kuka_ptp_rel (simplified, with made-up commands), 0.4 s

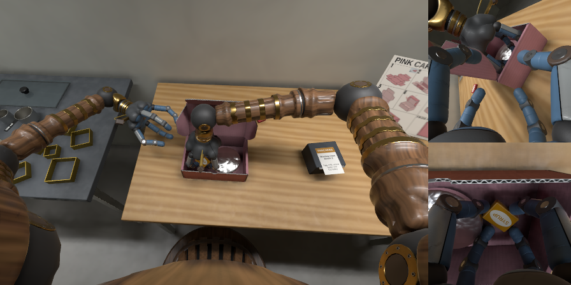R joints 21 71 -109 112 65 -78 52, 478 68 26, -2 5 -100, 72 69 2, 57, tips 0 -37 179, 34 2 178, -1 40 179, -29 3 176. L joints 65 62 -105 80 141 -87 -27, 545 208 123, -40 -89 -23, -89 44 -15, 88, tips 0 54 179, 54 0 178, 0 -54 179, -53 0 178. Torso joints 359. Base. Camera 105 6 807, 51 2 -86, 5 -100 0

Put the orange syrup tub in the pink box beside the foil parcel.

R: GRIP(65.9)
R: SET_thumb({thumb_x 0.0, thumb_y -2.4, thumb_z 0.1})
R: SET_index({index_x 4.7, index_y -1.5, index_z 0.7})
R: SET_middle({middle_x 0.1, middle_y 0.5, middle_z 0.0})
R: SET_ring({ring_x -9.9, ring_y -2.5, ring_z 2.7})
L: GRIP(87.5)
